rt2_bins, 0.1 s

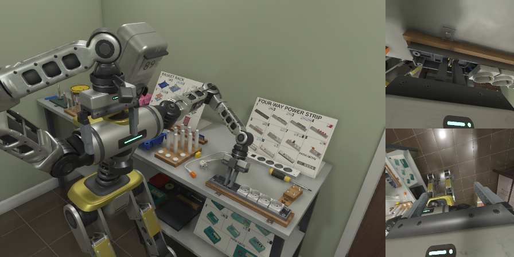R 282 -192 471, 0 0 -100, 0 -100 0, 110. L 290 365 35, 1 -43 -90, 100 3 0, 13. Base. Camera 775 -522 793, -55 70 -45, 77 64 5

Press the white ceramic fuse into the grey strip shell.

0 128 128 128 128 128 128 0 128 128 128 127 128 128 231 128 128 128
